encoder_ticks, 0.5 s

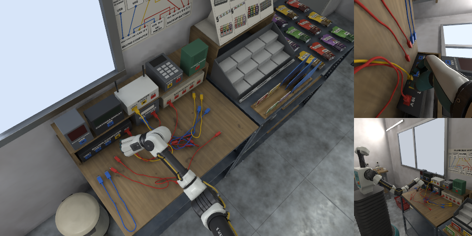R joints 35 30 73 64 -65 -103, 644 -392 871, 68 -17 -71, 25 97 0, 4, tips 14 32 125, 17 57 126, 6 45 62, -10 43 56, -22 42 51. Torso joints 332. Base. Camera 212 -91 1967, 25 -44 -86, -82 -57 5
2444,2394,2875,2774,1308,872,4,14,32,125,17,57,126,6,45,62,-10,43,56,-22,42,51,332,0,0,2048

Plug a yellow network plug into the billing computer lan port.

2485,2378,2809,2764,1313,839,0,16,46,121,18,43,121,6,45,62,-10,44,55,-21,42,51,332,0,0,2048
